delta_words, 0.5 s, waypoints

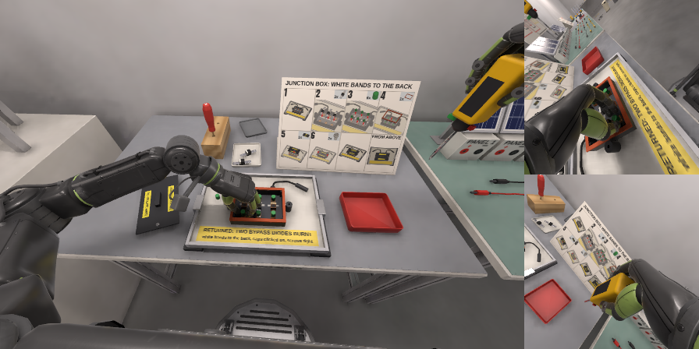R 404 149 328, 0 100 0, -28 0 96, 36, tips 17 20 124, 22 71 126, 4 72 125, -13 67 121, -28 67 109. L -53 450 266, 3 100 0, -100 3 5, 14, tips 15 -33 124, 23 -62 125, 6 -61 125, -10 -40 66, -21 -39 60. Base. Head 4 48. Camera 480, 0 75 66, 100 0 0

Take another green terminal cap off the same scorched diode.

R up 1 close 15t502534489i499481495m500489497r500496499l500500500 L down 1 away 1 close 3t500500500i500504500m500504500r500500500l499500499 B500500500 E501500
